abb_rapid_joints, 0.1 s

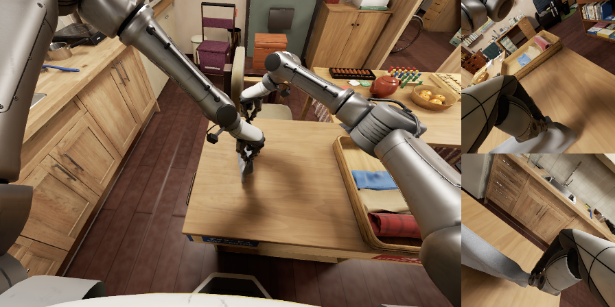R joints 69 28 -53 68 95 -70 -47, 733 -30 139, 0 -1 -100, -1 100 -1, 0, tips 17 41 135, 18 55 135, 7 48 68, -11 46 60. L joints 115 32 -125 115 134 -1 -32, 522 -30 139, 0 0 -100, -1 100 0, 0, tips 17 -41 134, 19 -54 135, 7 -48 68, -11 -47 61. Torso joints 745. Base. Camera 133 5 638, 63 4 -78, 7 -100 0
T_ROB_R: MoveAbsJ [68.9,28.3,-53.4,67.6,95.0,-70.5,-46.9], vmax, fine, tool0;
T_ROB_R: g_MoveTo 0.0;
T_ROB_R: Set_thumb [16.9,40.6,134.7];
T_ROB_R: Set_index [18.0,55.0,135.5];
T_ROB_R: Set_middle [7.0,48.3,68.1];
T_ROB_R: Set_ring [-11.1,46.3,60.4];
T_ROB_L: MoveAbsJ [115.1,32.3,-125.4,115.3,133.9,-1.4,-31.8], vmax, fine, tool0;
T_ROB_L: g_MoveTo 0.0;
T_ROB_L: Set_thumb [17.0,-41.3,134.2];
T_ROB_L: Set_index [18.6,-53.7,135.2];
T_ROB_L: Set_middle [7.0,-48.3,67.8];
T_ROB_L: Set_ring [-10.8,-46.5,60.6];
Set_torso [744.9];
Set_base [0.0,0.0,0.0];

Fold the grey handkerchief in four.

T_ROB_R: MoveAbsJ [69.8,27.8,-53.3,68.4,94.7,-70.7,-45.0], vmax, fine, tool0;
T_ROB_R: Set_thumb [21.8,79.1,114.8];
T_ROB_R: Set_index [25.9,18.6,113.6];
T_ROB_R: Set_middle [7.0,47.8,68.5];
T_ROB_R: Set_ring [-11.1,45.5,60.9];
T_ROB_L: MoveAbsJ [115.6,35.0,-125.0,117.0,133.3,-2.9,-31.9], vmax, fine, tool0;
T_ROB_L: Set_thumb [21.9,-78.6,114.4];
T_ROB_L: Set_index [25.5,-18.3,113.9];
T_ROB_L: Set_middle [7.0,-48.0,67.8];
T_ROB_L: Set_ring [-10.8,-46.6,60.6];
Set_base [0.0,-0.1,0.0];
